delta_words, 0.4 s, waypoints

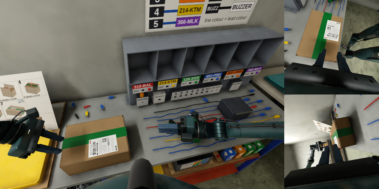R 77 485 306, -97 20 16, 21 98 2, 16. L -293 468 230, 57 81 13, 22 0 -97, 36. Base. Head 0 44. Camera 658, 0 70 72, 100 0 0

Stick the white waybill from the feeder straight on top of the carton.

R left 77 down 51 away 35 tipaway 2 tipright 9 close 15 L right 23 down 49 away 17 ccw 1 B500500500
